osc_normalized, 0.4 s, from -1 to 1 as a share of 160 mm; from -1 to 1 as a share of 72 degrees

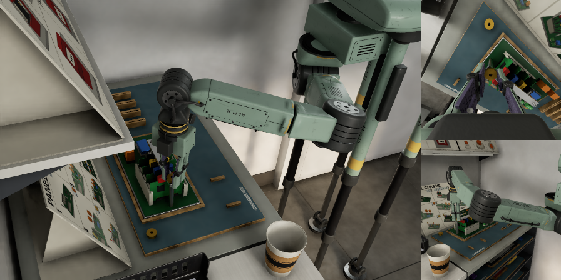R 717 160 131, 0 0 -100, 63 -78 0, 23. Base. Camera 1024 915 932, -36 -68 -64, -91 41 8

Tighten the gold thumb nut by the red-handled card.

[0.000, 0.000, 0.000, 0.000, 0.000, 0.000, 0.39, 0.000, 0.000, 0.000]
